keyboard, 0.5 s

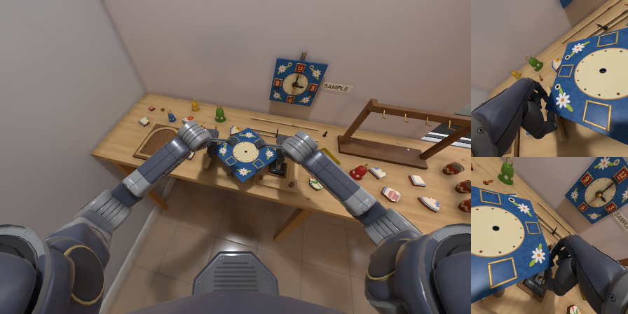R 168 566 396, 0 100 1, 14 -1 99, 11, tips 16 28 107, 17 64 108, 7 45 63, -10 43 56, -22 42 51. L -86 566 428, 0 100 -1, -12 -1 -99, 10, tips 16 -29 107, 18 -63 108, 6 -45 63, -10 -43 56, -22 -42 51. Base. Head 0 55. Camera 1487, 0 82 57, 100 0 0

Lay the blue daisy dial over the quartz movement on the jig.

R> d32 s44 e16 x11 L> d52 w22 e16 x10
